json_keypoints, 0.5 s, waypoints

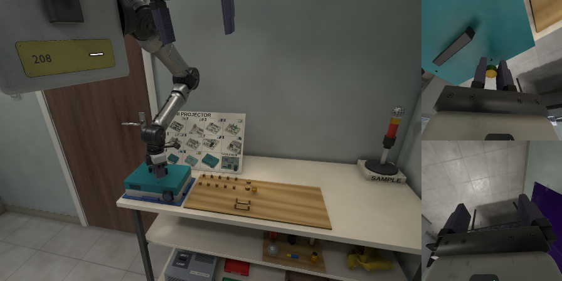R 437 50 651, 5 14 -99, 91 40 11, 94. L 14 252 125, 0 0 -100, 93 -38 0, 22. Base. Camera 702 -264 640, -56 72 -41, 80 60 -4
{"right": {"points": [430.1, 33.7, 769.6, 384.7, 27.8, 644.9, 488.6, 73.0, 656.9]}, "left": {"points": [13.5, 251.5, 245.4, 33.4, 243.7, 125.4, -5.4, 259.6, 125.3]}, "base": [0.0, 0.0, 0.000]}

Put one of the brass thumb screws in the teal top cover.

{"right": {"points": [430.0, 33.9, 769.1, 384.6, 28.0, 644.4, 488.5, 73.2, 656.5]}, "left": {"points": [13.5, 252.2, 239.8, 30.8, 245.3, 119.9, -2.8, 259.0, 119.7]}, "base": [-0.5, -0.3, 0.000]}
